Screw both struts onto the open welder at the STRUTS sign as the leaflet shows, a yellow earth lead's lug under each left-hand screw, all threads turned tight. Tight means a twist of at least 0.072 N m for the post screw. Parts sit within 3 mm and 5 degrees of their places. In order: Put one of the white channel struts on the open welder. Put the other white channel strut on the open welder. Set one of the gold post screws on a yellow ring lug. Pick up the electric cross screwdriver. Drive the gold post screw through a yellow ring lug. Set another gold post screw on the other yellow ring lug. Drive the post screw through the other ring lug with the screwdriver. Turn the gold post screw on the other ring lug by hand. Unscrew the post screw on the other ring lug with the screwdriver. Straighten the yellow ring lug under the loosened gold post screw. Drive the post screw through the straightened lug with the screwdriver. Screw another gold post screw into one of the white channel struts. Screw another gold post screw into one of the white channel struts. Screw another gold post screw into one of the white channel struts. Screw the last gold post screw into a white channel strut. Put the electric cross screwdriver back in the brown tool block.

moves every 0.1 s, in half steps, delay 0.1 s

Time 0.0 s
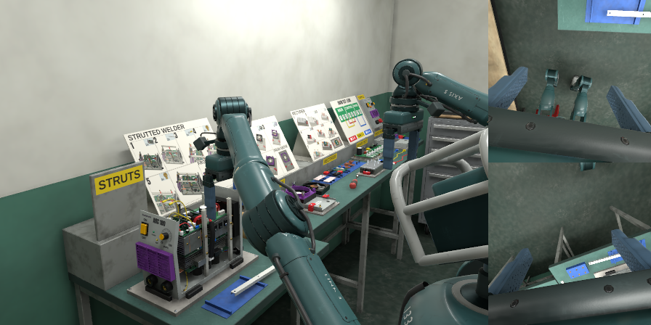C515 R592567496500600499426499432110e650548464 L489584466499600500573501568110e508564402

hold
R500498500 L500498500
R500490500e500490500 L500490500e500490500
R500480500e500480500 L500480500e498478498
R500470500e502468500 L500470500e498468498
R500462500e500462500 L500462500e500462500
R500454500e498456500 L500454500e505460506
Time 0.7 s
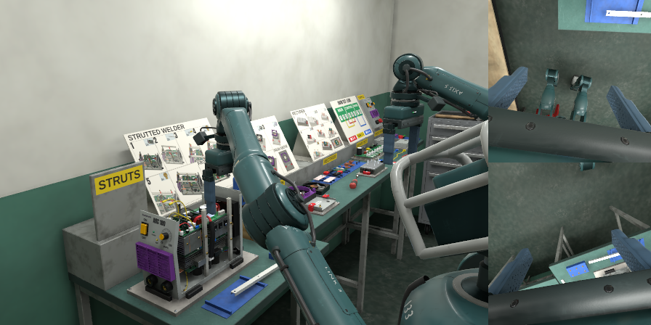C515 R592563496500600499426499432110e650544464 L489580465499600500573501568110e508560402

R500446500e494454499 L500446500e515458511
R500448500e496454498 L500448502e513456507
R500452500e498454500 L500450500e504454502
R500456500e500456500 L500456500e498454498
R500456500e500456500 L500456500e498456498
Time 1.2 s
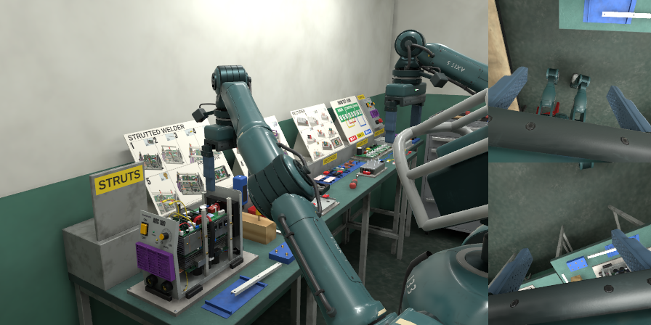C515 R593550496500600499426499432110e649532464 L489566465499600500573501568110e510549403

R500456500e500456500 L500456500e500456500
R500456500e500456500 L500456500e500456500
R500456500e500456500 L500454500e502456500
R500458500e502456500 L500458502e498456500
R500456500e500456500 L500456502e498456500
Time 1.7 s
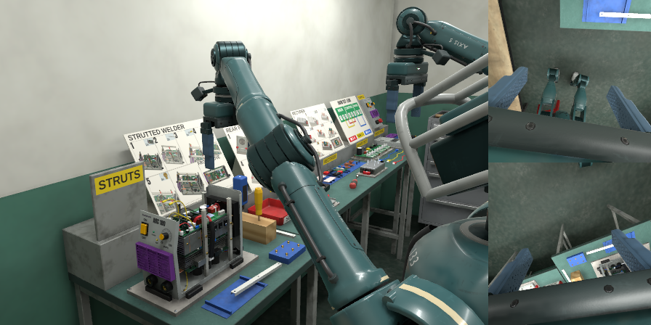C515 R592538496500600499426499432110e649520464 L489555465499600500573501568110e510537403

R500454500e500456500 L498456500e498456500
R500454500e500456500 L500454500e500456500
R500456500e500456500 L500454500e500456498
R500454500e500454498 L500452500e502454500
R500456500e500454500 L500454500e498454498
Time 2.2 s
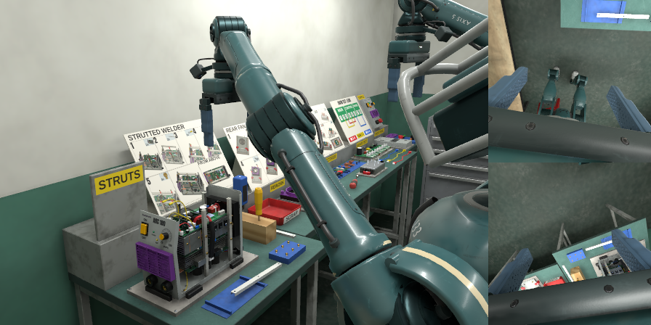C515 R592526496500600499426499432110e649508464 L489543465499600500573501568110e510525403

R500452500e500454498 L500454500e500454500
R500454500e500456500 L500456500e500456500
R500456500e500456500 L500454500e500456500
R500458500e500456500 L500456500e498456498
R500458500e502456500 L500458500e496458498
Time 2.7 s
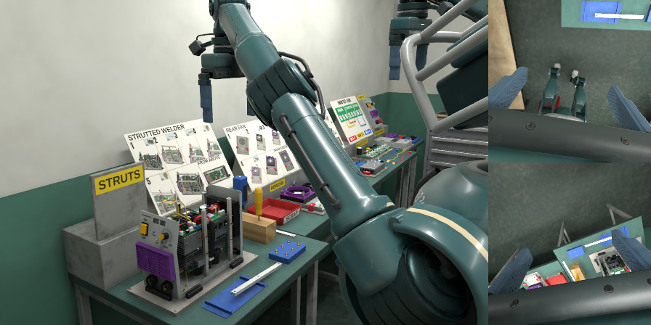C515 R592514496500600499426499432110e649496464 L489531465499600500573501568110e510513403

R500462500e504458502 L500464500e489460495
R500470500e506464501 L500472500e485460489
R500482500e504474502 L498482500e489472493
R500492500 L500490500e498488498
Le502498500
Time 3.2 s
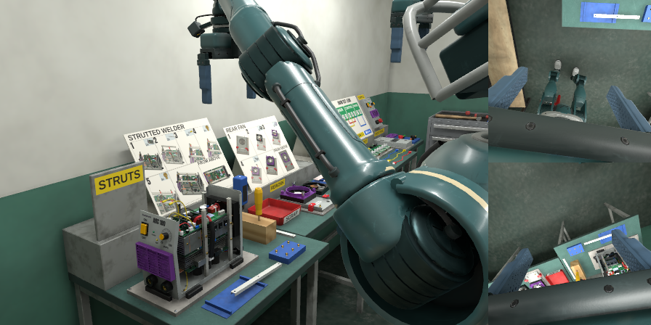C515 R592506496500600499427499432110e650486464 L489522465499600500573501568110e508503402

hold
hold
hold
L500500500 B501499500
B504497501
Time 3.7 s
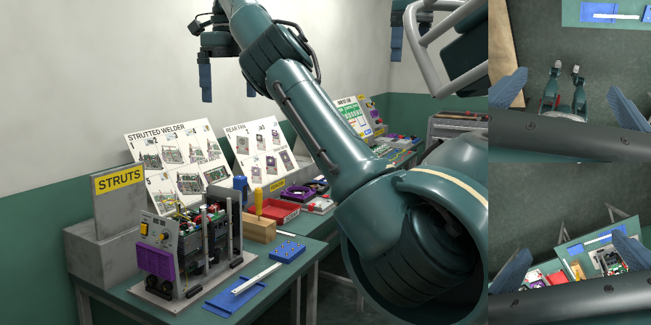C515 R592506496500600499426499432110e650486464 L489522465499600500573501568110e508502402

B509493502
B514489503
B520485505
B525481506
B529478507
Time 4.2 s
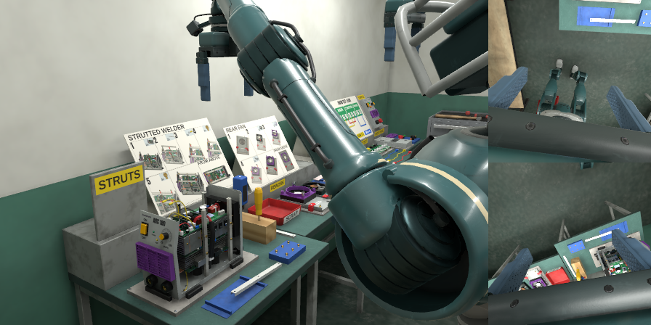C515 R590506504499600500427499431110e648486472 L487522473499600500572501569110e507502408

B533475507
B537472508
B541469509
B544466511
B547465511
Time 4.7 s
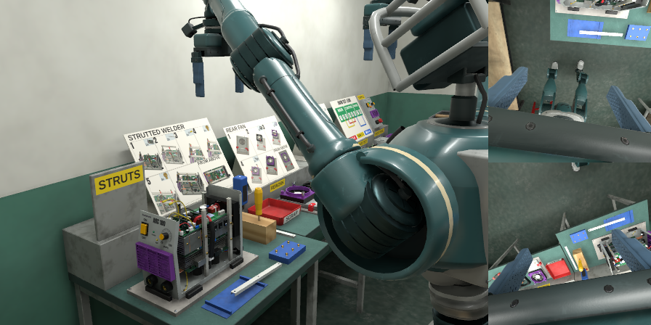C515 R584506528500600499429499429110e643486496 L482522493499600500570501571110e504502428

B549463511
B551462511
B552461512
B552461512
B552461512
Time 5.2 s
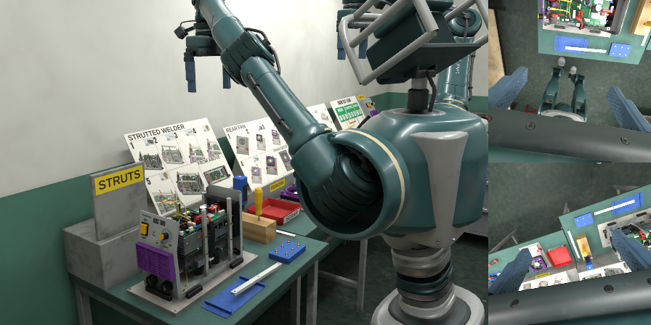C515 R574506561500600499432499426110e635486530 L474522521499600500567501574110e499502457

B552461512
B551461512
B549463512
B547464511
B545466510
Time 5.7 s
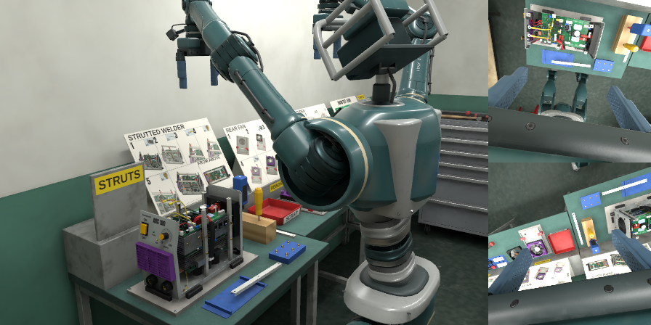C515 R563506593500600499436499423110e625486565 L464522550499600500564501577110e492502486

B542468510
B538471509
B534474508
B530478507
B526481506
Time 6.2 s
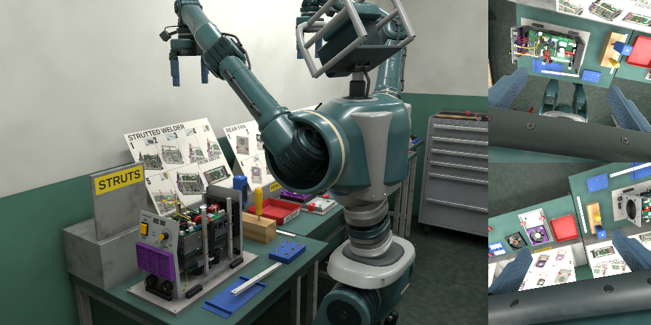C515 R553506617500600499438499421110e616486593 L456522571499600500561501579110e486502509

B521484505
B516487504
B511492502
B506496501
hold
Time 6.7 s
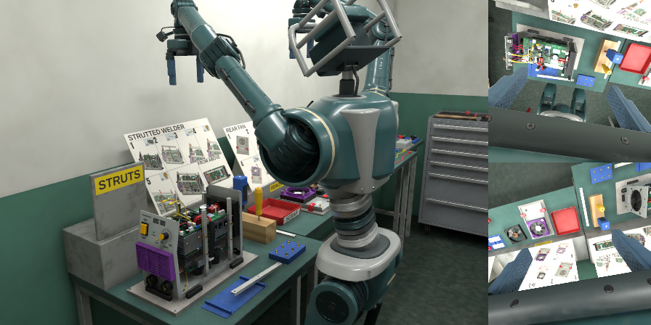C515 R549506628500600499439499421110e611486606 L452522580499600500560501580110e482502520

hold
hold
hold
hold
hold
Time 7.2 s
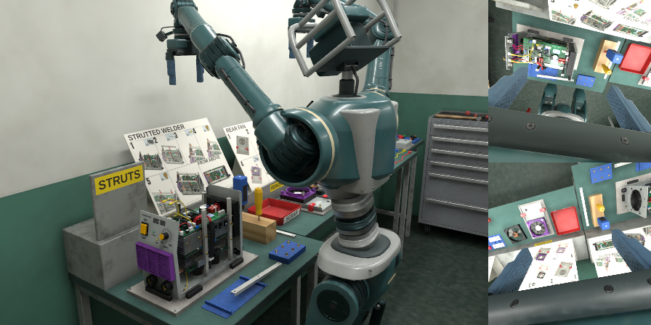C515 R549506628500600499439499421110e610486606 L452522580499600500560501580110e482502520

hold
hold
B502498499
B505496498
B504496499
hold
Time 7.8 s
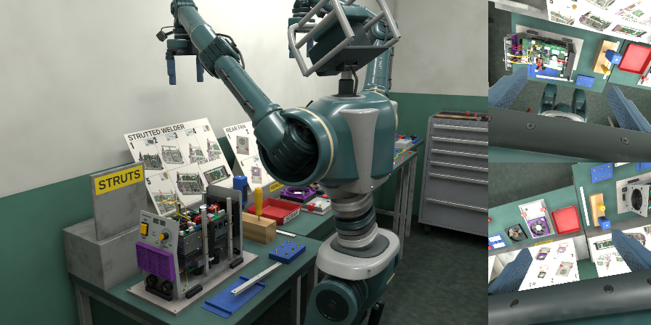C515 R549505629500600499439499421110e610486608 L452522581499600500560501580110e482502522

hold
hold
hold
hold
hold
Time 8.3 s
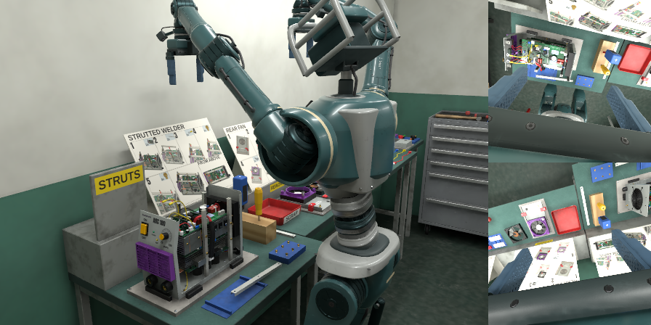C515 R549506630500600499439499421110e610486608 L452522582499600500560501580110e482502522

hold
hold
R502500502
R507500507500502500500
R517500512502506502500
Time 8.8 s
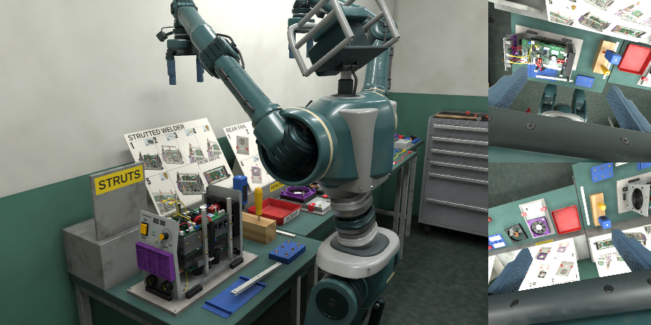C515 R549506630500600499439499421110e611486608 L452522582499600500560501580110e482502522

R530500521504510504500e526504495
R543502528504514504500e535506492
R556504535504516504500e541510492
R566508542504518504500e550516493
R577514547504522504500e556522493
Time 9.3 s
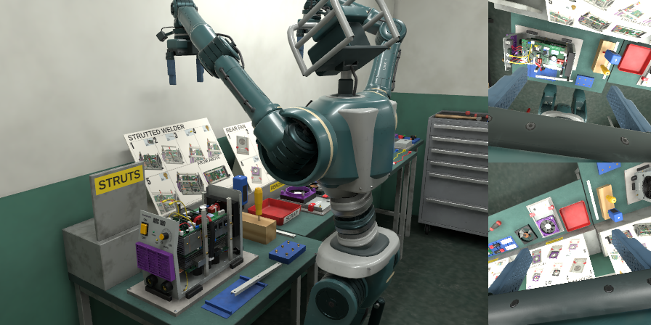C515 R559506637497600503431500428110e618488607 L452522582499600500560501580110e482502522

R585520548504524504500e562528492
R593528549503524506500e565534492
R597538549501524506500e568542493
R599550547498522504500e568548495
R597564543496520504500e566556498
